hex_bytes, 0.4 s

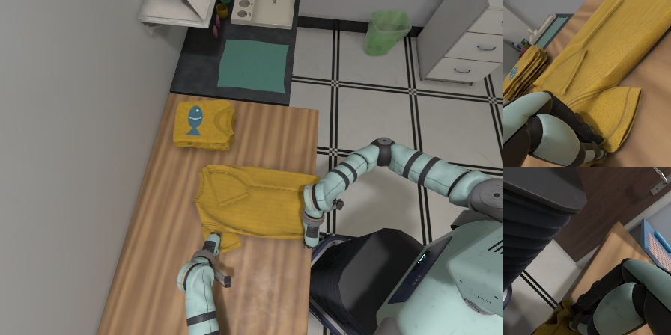R 184 888 86, 0 100 0, -13 0 -99, 0, tips 12 27 104, 18 39 104, 4 38 105. L -116 887 67, 0 100 0, -13 0 -99, 0, tips 12 -31 105, 18 -41 105, 5 -41 105. Base. Camera 901, 0 93 36, 100 0 0

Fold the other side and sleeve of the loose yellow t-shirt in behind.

7FF7FE7E9800800800FFF8008167F27EE7E77E78008008007FD7FD7D4800800800FFF800800800800800800800800800800800800
